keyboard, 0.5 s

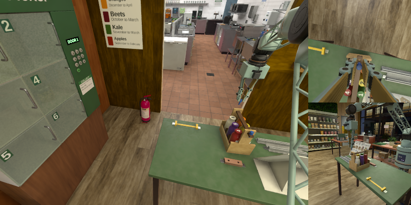R 600 517 793, 0 100 0, 99 0 -16, 16. Base. Camera 814, 0 57 82, 100 0 0

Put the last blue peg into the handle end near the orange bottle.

> f32 x16
